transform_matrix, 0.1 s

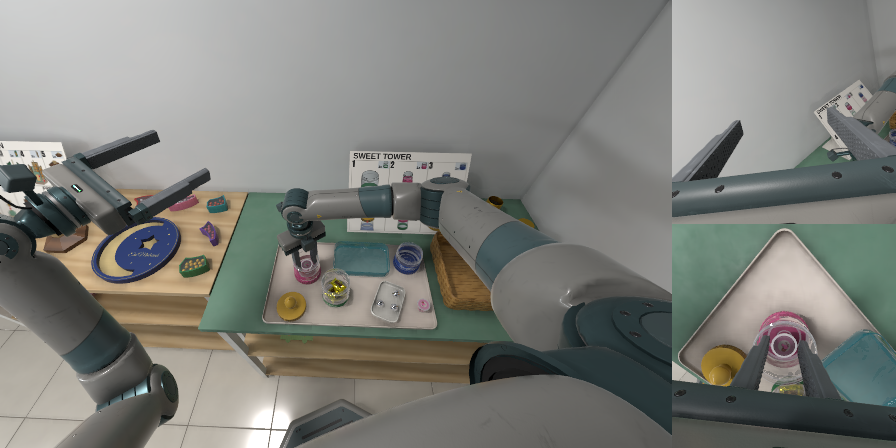R 587 -101 867, 0 0 -100, 22 -98 0, 43. L 623 105 1296, 59 -80 -7, -79 -56 -24, 128. Camera 129 -28 1582, 61 -23 -76, -36 -93 0
right matrix: 0.975 0.221 0.001 0.587 0.221 -0.975 0.000 -0.101 0.001 0.001 -1.000 0.867; gripper: 0.043
left matrix: -0.151 -0.793 0.590 0.623 -0.198 -0.561 -0.804 0.105 0.969 -0.238 -0.072 1.296; gripper: 0.128

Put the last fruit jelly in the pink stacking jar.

right matrix: 0.975 0.220 0.000 0.587 0.220 -0.975 -0.001 -0.101 0.000 0.001 -1.000 0.867; gripper: 0.051
left matrix: -0.152 -0.793 0.590 0.623 -0.198 -0.560 -0.804 0.105 0.968 -0.239 -0.072 1.296
